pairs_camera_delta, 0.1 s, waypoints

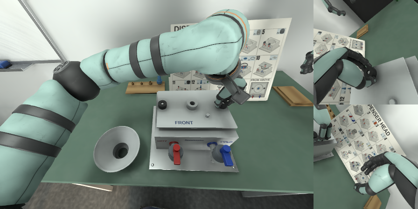R 368 -68 252, 6 65 75, -28 -71 64, 31, tips 13 17 104, 20 61 105, 6 61 105. L 192 -5 326, 5 66 75, -90 35 -25, 19, tips 13 -23 104, 20 -55 105, 5 -54 105. Base. Camera 386, -6 -66 -75

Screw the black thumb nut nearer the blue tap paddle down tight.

R: position x=+0 y=+0 z=+0 rotation rx=+0.0 ry=+0.3 rz=+0.0 grip=+1 thumb thumb_x=+0 thumb_y=+0 thumb_z=+0 index index_x=+0 index_y=+1 index_z=+0 middle middle_x=+0 middle_y=+0 middle_z=+0 | L: position x=+0 y=+0 z=+1 rotation rx=+0.8 ry=+10.1 rz=+11.1 grip=-15 thumb thumb_x=+1 thumb_y=-12 thumb_z=-3 index index_x=-1 index_y=+7 index_z=-1 middle middle_x=+0 middle_y=+5 middle_z=-2 | base forward=+0 left=+1 turn_left=+0.0
